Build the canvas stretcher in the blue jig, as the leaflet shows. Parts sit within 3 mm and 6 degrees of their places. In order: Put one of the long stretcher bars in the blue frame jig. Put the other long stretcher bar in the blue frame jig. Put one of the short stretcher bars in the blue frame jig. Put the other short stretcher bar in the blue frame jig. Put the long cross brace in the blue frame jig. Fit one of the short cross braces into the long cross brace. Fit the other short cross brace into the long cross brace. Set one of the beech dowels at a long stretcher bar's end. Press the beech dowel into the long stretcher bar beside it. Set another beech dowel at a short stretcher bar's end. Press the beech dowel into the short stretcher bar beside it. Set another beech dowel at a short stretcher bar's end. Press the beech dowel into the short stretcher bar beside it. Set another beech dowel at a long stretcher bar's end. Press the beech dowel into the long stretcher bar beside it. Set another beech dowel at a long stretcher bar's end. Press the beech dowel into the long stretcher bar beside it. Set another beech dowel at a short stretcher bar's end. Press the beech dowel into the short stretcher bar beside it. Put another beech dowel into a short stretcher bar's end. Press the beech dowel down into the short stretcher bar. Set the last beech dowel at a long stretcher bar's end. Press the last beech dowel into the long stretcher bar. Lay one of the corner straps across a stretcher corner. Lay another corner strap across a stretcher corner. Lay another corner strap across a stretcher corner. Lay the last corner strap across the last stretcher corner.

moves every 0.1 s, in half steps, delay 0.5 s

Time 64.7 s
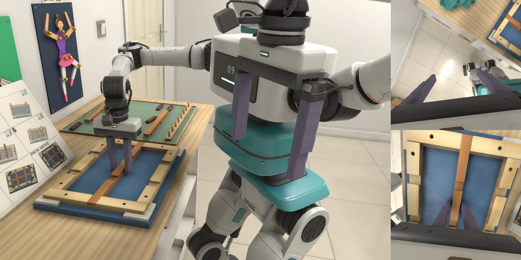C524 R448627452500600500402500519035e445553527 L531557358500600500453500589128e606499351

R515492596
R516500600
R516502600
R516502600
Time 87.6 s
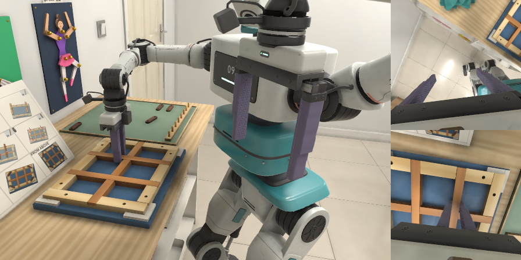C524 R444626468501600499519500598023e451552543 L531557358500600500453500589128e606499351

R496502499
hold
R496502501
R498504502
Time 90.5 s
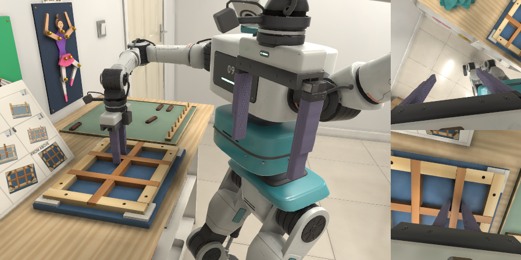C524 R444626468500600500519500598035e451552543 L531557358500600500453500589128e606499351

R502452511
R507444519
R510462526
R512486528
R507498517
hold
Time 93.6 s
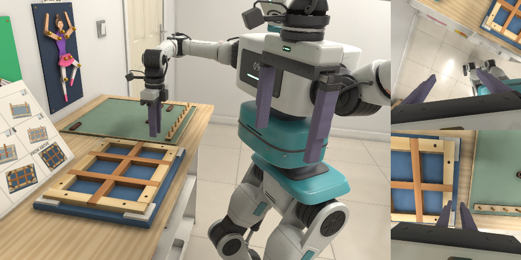C524 R470616499500600500527500596019e484548571 L543557371500600500461500592128e616499358

R509506522
hold
hold
hold
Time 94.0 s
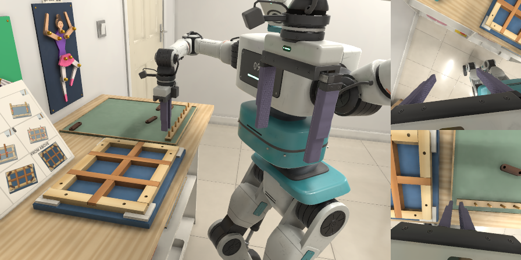C524 R478618516500600499527501596019e499549587 L543557371500600500461500592128e616499358

hold
hold
R500510500
R500520498
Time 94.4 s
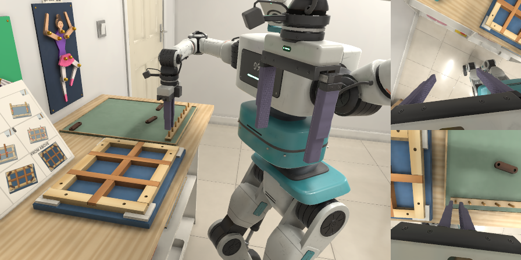C524 R480619520500600500527500596019e505549591 L543557371500600500461500592128e616499358

R500524498
R500524500
R500518502
R500512500
hold
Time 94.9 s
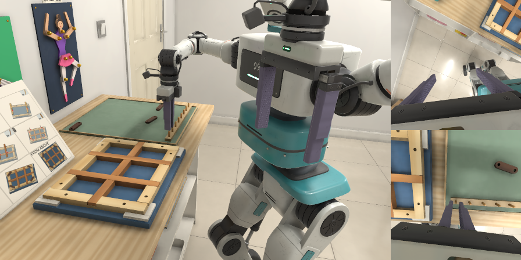C524 R480620520500600500527500596019e505549591 L543557371500600500461500592128e616499358

hold
R500498500500500500481
hold
R500500500
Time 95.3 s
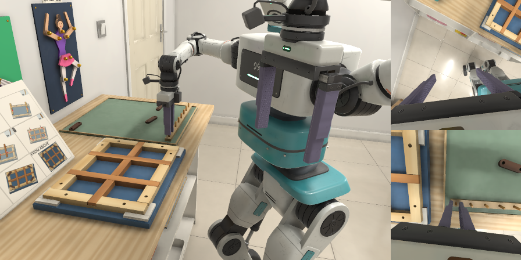C524 R480625520500600500527500596019e505550590 L543557371500600500461500592128e616499358

hold
hold
hold
hold
hold
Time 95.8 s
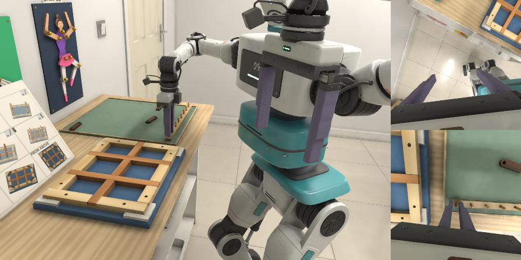C524 R480625520500600500527500596013e505550590 L543557371500600500461500592128e616499358

R500484500
R500466498
R502450486
R505444468
R510458443
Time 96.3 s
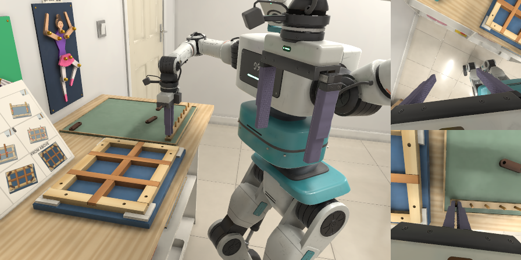C524 R480625520500600500527500596007e505550590 L543557371500600500461500592128e616499358

R511478421e425492439 Le500500500
R513492411e421492426
R513498409e426496421
R515500409e433500414
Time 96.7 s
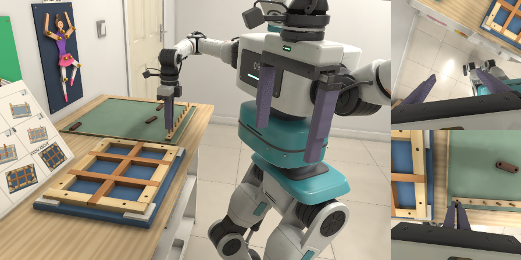C524 R480617517500600500527500596007e504549590 L543557371500600500461500592128e616499358

R515500409e442500411
R514502417e453500415
R512506429
R509510449
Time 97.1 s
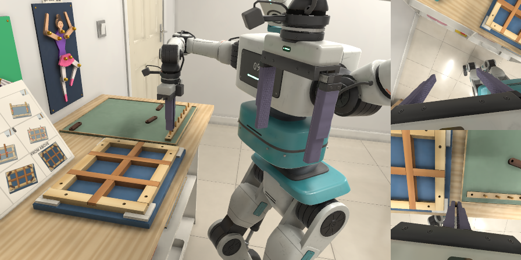C524 R483612500500600501527499596007e489547577 L543557371500600500461500592128e616499358

R505514468
R501510484
hold
R500500500
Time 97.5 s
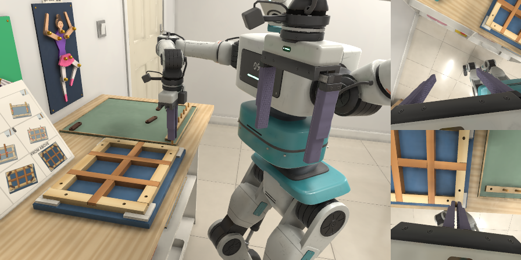C524 R486613481500600501527499596007e476547558 L543557371500600500461500592128e616499358

hold
hold
R491504503
R485508506
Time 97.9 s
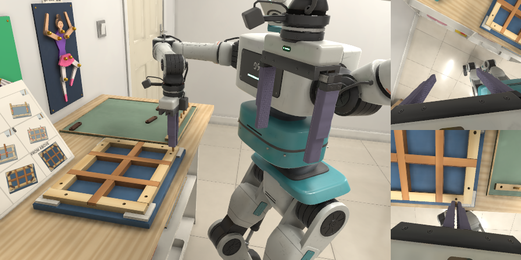C524 R487615475500600500527500596007e473548549 L543557371500600500461500592128e616499358

R489510504
R496510501
R500512500
R500514500
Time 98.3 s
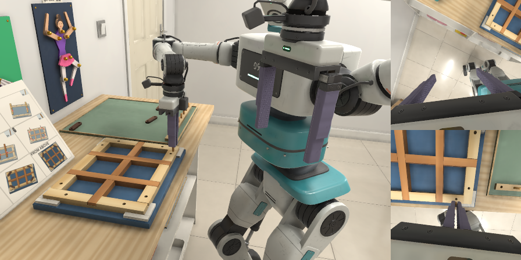C524 R487615475500600500527500596007e473548549 L543557371500600500461500592128e616499358

hold
R500504500
hold
hold
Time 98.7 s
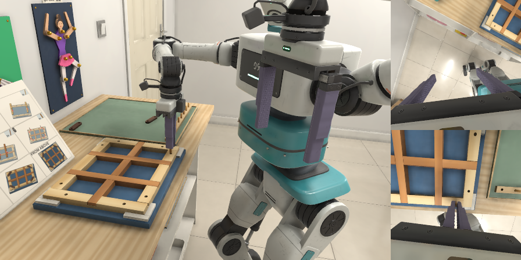C524 R485617476500600500527500596007e473549550 L543557371500600500461500592128e616499358

R500514502
R500524502500500500510
R502520502500500500507
R502514502
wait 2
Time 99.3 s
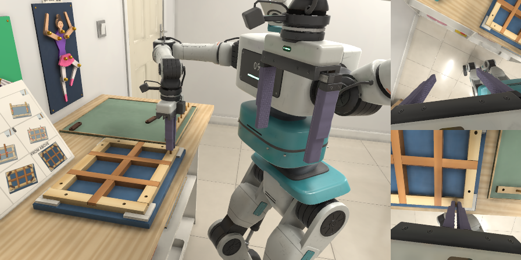C524 R485618476500600500527500596007e473550550 L543557371500600500461500592128e616499358

hold
R500496500
R500484498
R498470498
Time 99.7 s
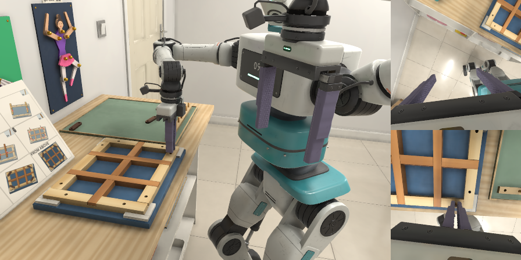C524 R485622476500600500527500596014e473552551 L543557371500600500461500592128e616499358

R500466498
R499470496
R498482488
R495496483
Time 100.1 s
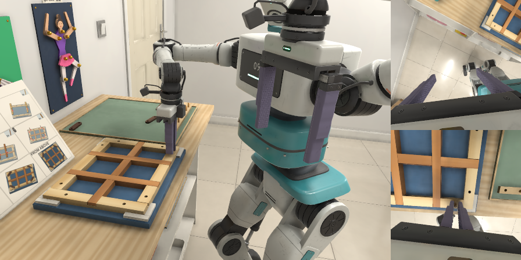C524 R485621476500600500527500596014e473552551 L543557371500600500461500592128e616499358

R496510489
R498522498
R500526500
R500524502
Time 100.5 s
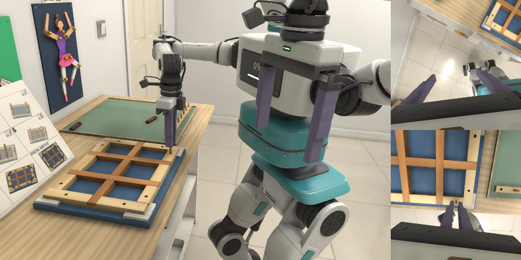C524 R485614475500600500527500596014e473549549 L543557371500600500461500592128e616499358

R501528504
R501532506
R501526504
hold
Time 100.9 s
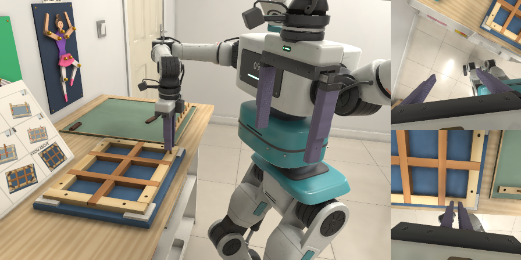C524 R484617473500600500527500596014e472550548 L543557371500600500461500592128e616499358

hold
R501508506e501496504
R500490512
R499478540
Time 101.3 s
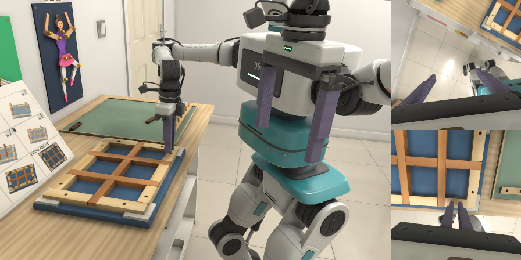C524 R484619473499600500527501596014e472551548 L543557371500600500461500592128e616499358

R498472573500500500505
R498482597
R496494607
R498500611
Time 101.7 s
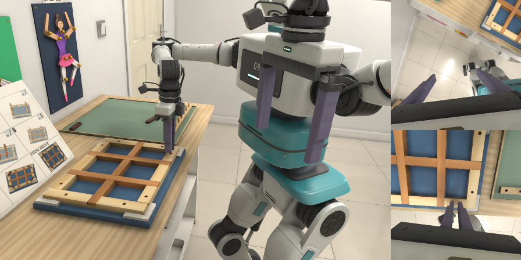C524 R484619474500600500527500596014e472550548 L543558371500600500461500592128e616499358

R498500611
R498500611
R496502609
R498506599
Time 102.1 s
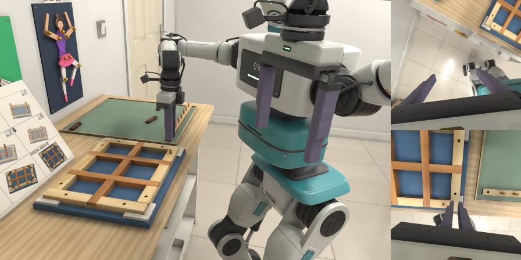C524 R483614491500600500527500596014e479548563 L543557371500600500461500592128e616499358

R498510585
R498520559
R498526534
R498518514
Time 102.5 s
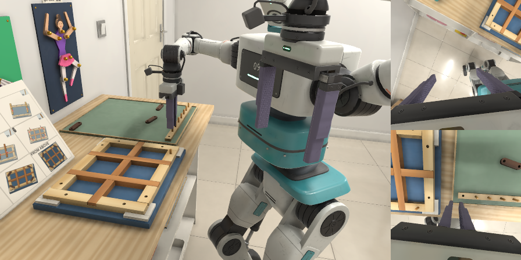C524 R483614515500600500527500596019e499548586 L543557371500600500461500592128e616499358

hold
hold
hold
hold
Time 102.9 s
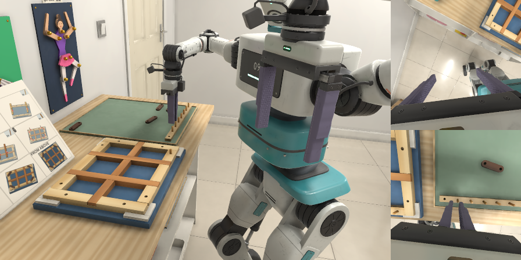C524 R482618531500600500527500596019e518547597 L543557371500600500461500592128e616499358

R500500500
R500502500
R500510500
R500518500
R500524500
R500526500
R500518500
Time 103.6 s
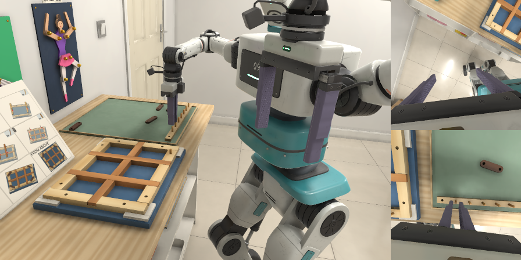C524 R482619532500600500527500596019e519547597 L543557371500600500461500592128e616499358

R500510500
hold
hold
R500500500500500500481
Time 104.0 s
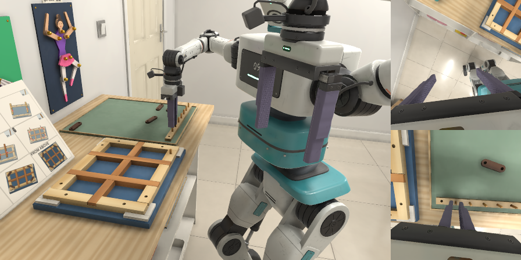C524 R482623532500600500527500596019e518547597 L543557371500600500461500592128e616499358

hold
hold
hold
hold
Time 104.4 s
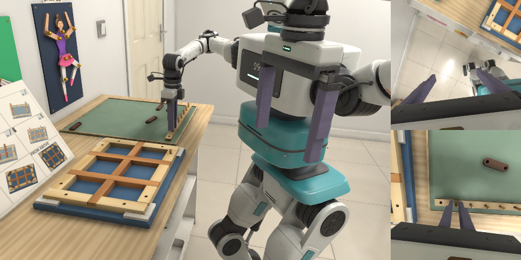C524 R482625532500600500527500596019e518547597 L543557371500600500461500592128e616499358

hold
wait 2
R500484500
R500464498
R500446486500496500500
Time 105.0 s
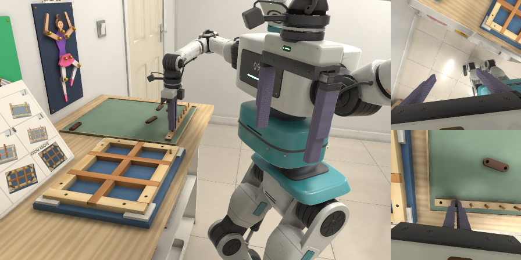C524 R482625532500600500527500596007e518547597 L543557371500600500461500592128e616499358

R497436471500492500500
R493444444500490500500
R493460422500488498500
R493480408500486498500e401494439 Le498500500
R492494403500484500500
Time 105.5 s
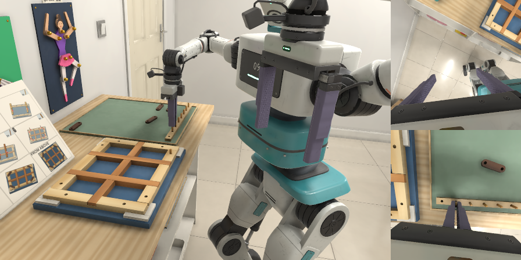C524 R482618531500600500526500597007e518547597 L543557371500600500461500592128e616499358

R490498403498486502500
R492504403498486500500
R492512414498486500500
R494520428498488502500
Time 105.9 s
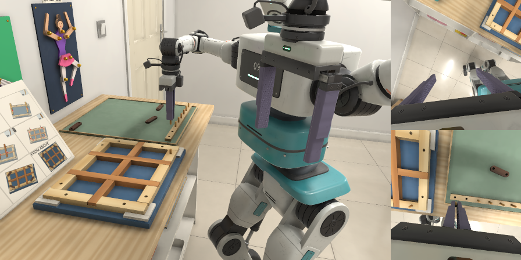C524 R481609515501600501517499599007e500547587 L543557371500600500461500592128e616499358

R497526455498492502500
R499528480498494500500
R499518492
hold
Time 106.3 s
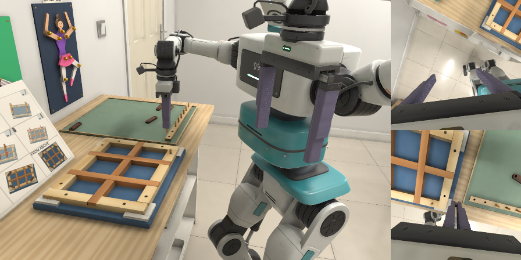C524 R479609497500600501507499600007e486547574 L543557371500600500461500592128e616499358

hold
hold
hold
R492502501
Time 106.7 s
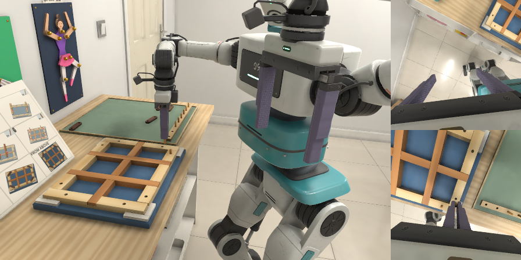C524 R479615488500600500501500600007e479549564 L543557371500600500461500592128e616499358

R484506501
R488510502
R496512499e499496496
R500514500
R500512500
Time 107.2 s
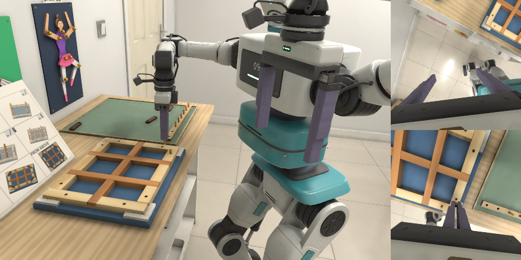C524 R478615488500600500501500600007e479549564 L543557371500600500461500592128e616499358

R502508502
hold
R500502500
R500502500502500500500
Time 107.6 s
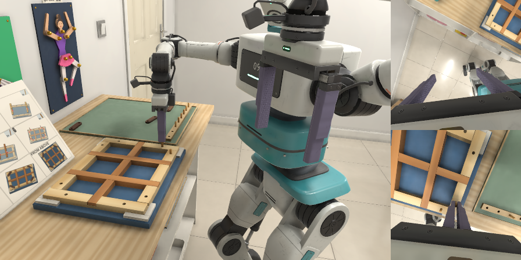C524 R476618488500600500501500600007e479549564 L543557371500600500461500592128e616499358

hold
hold
R500514500
R500522502500500500510
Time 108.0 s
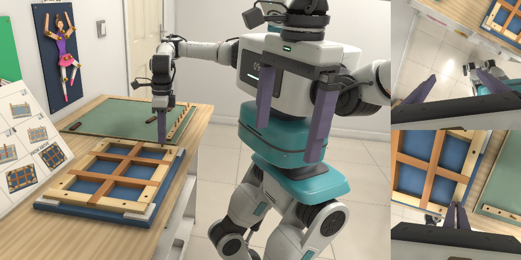C524 R476618488500600500501500600007e479550564 L543557371500600500461500592128e616499358

R500520502500500500507
hold
hold
R500496500
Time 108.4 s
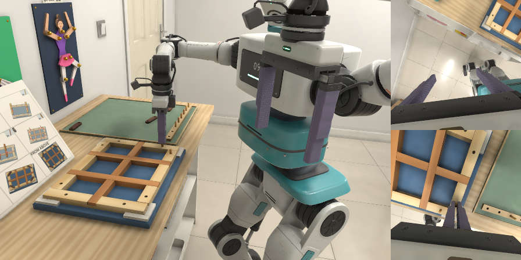C524 R476619488500600500501500600007e479550563 L543557371500600500461500592128e616499358

R500482498
R500470498
R501468496
R501470494
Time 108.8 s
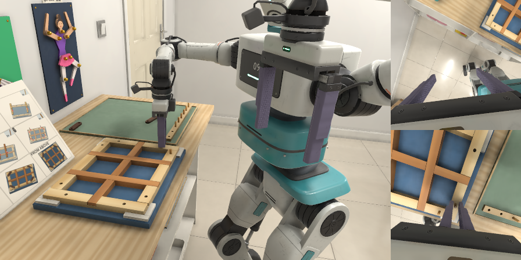C524 R476622489500600500501500600017e479551564 L543557371500600500461500592128e616499358

R500482488
R499496484
R500510488
R501520496
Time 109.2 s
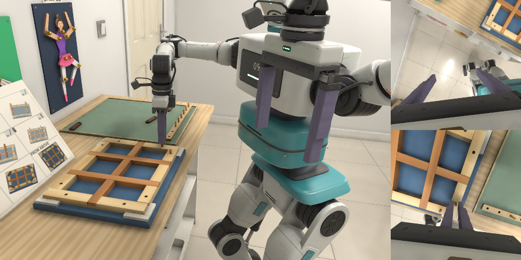C524 R476617488500600500501500600014e479549563 L543557371500600500461500592128e616499358

R500524502
R500526502
R501532504
R503538507
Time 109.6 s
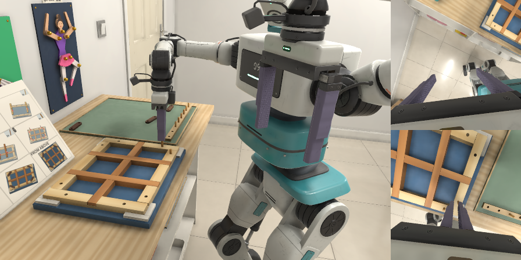C524 R476615485500600500501500600014e477549561 L543557371500600500461500592128e616499358

R503532507
R503528507
hold
hold
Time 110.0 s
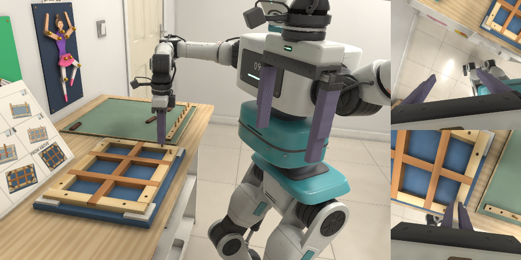C524 R476618485499600500501500600014e478550561 L543557371500600500461500592128e616499358

R503512507
R502496511
R505480533500492498500
R509470556498486500505
R512478577498482500500
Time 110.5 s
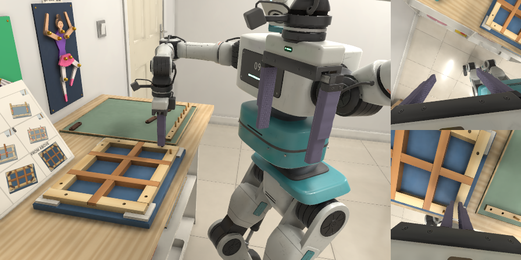C524 R476619485498600500501500600013e478550561 L543557370500600500461500592128e616499357

R512492589500478500500
R513500593502476500500
R515500594502476500500
R515500594502476498500
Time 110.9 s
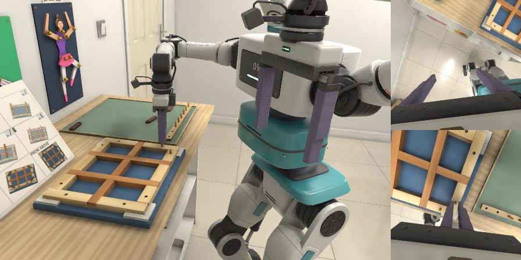C524 R477616490500600500497500600014e479550564 L543557371500600500461500592128e616499358

R513500593500476498500
R513500593500476500500
R513502591502478500500
R513508583502480500500e592498534
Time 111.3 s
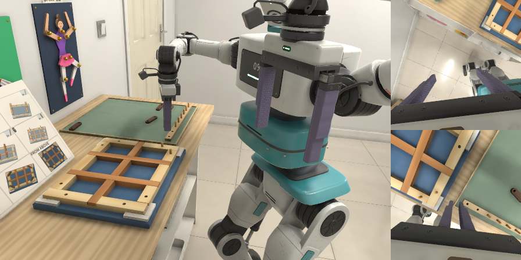C524 R480614512499600500479500598019e498548586 L543557371500600500461500592128e616499358

R510514573502482500500e578502521
R506520548502484500500
R502524525500490498500
R500516510500496498500
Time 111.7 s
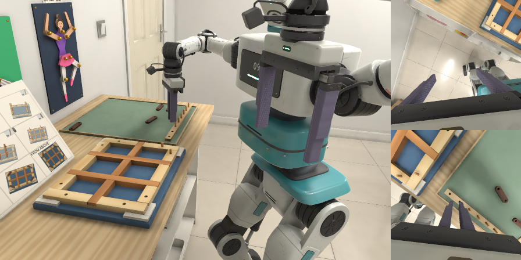C524 R483614533500600499462500593019e521547598 L543557371500600500461500592128e616499358

R499506504502498500500
hold
R500500498500500500500
hold
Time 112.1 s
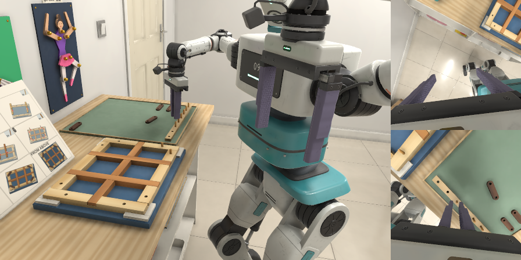C524 R485618543500600500452500588019e533547601 L543557371500600500461500592128e616499358

R500500500
hold
hold
R502510500
R502520500
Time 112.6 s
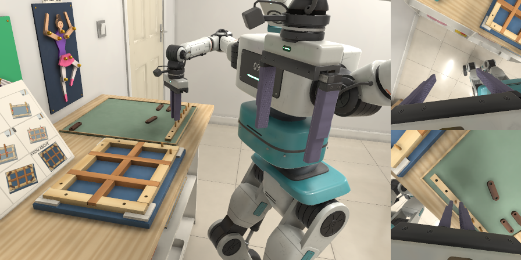C524 R484619544500600500451500587019e533547601 L543557371500600500461500592128e616499358

R502524500
R500524500
R500518500
R498510498
hold
R500502500
